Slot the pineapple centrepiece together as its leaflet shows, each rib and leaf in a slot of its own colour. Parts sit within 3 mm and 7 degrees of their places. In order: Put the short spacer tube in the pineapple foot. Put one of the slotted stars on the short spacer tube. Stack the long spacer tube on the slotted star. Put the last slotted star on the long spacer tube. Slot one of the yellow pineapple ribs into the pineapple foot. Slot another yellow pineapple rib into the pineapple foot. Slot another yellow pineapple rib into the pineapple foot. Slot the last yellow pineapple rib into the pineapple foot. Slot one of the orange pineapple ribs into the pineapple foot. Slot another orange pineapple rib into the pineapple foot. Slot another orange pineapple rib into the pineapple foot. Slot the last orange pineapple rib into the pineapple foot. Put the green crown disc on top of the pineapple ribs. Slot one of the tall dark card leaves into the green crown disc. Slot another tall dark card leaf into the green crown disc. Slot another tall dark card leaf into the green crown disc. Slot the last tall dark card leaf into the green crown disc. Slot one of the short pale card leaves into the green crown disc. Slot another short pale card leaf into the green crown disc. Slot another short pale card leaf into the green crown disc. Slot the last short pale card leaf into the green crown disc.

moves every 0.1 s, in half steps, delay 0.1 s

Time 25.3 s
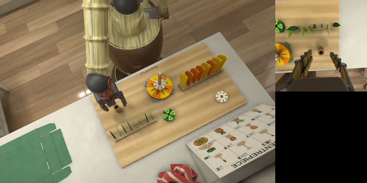C570 R454727316501600499409500459069e464595399

hold
hold
R501498502
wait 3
R499516502500500500483
R499534502
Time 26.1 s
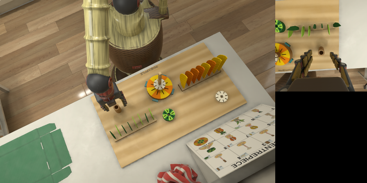C570 R454727316501600499409500459069e464595399

R499546502
R499544502
R499534502
R499520504
R499508504
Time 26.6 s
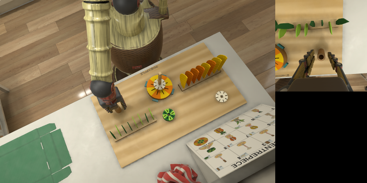C570 R454738316501600500409501459052e463598392

hold
hold
R500496500500500500467
hold
hold
hold
